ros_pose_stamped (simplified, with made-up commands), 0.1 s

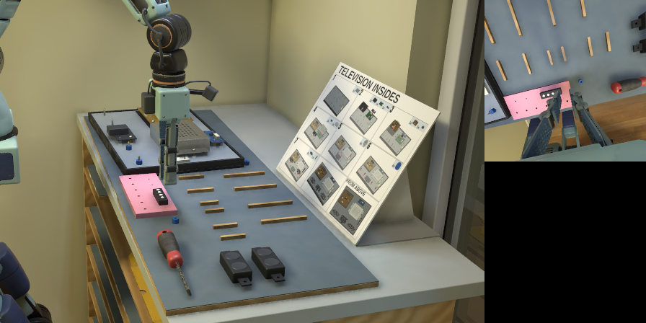R 382 -193 103, 0 1 -100, 0 -100 -1, 22. Base. Camera 57 -1533 644, 32 88 -35, 95 -32 4
pose: {position: {x: 0.3816, y: -0.1927, z: 0.1025}, orientation: {x: -1.000, y: -0.002, z: 0.000, w: 0.003}}
gripper: {position: 0.0221}
base: {forward: 0.0000, left: 0.0000, turn_left: 0.000}

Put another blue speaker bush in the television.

pose: {position: {x: 0.3844, y: -0.2309, z: 0.0859}, orientation: {x: -1.000, y: 0.006, z: 0.001, w: 0.000}}
base: {forward: 0.0000, left: 0.0001, turn_left: 0.000}
